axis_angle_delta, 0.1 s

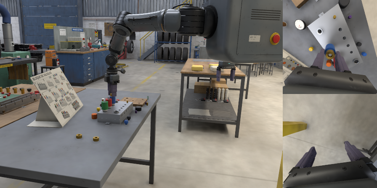R 518 -289 205, 0 0 -100, 0 100 0, 94. L 583 460 130, 0 0 -100, -95 -31 0, 36. Base. Camera -891 730 485, 93 -29 -23, -29 -96 2

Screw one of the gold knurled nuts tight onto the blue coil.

right position: 0.0 0.0 0.0
left position: 0.0 0.0 0.1; rotation: 0.00 0.00 1.00 24.0; gripper: 4.1
base: 0.0 0.0 0.0
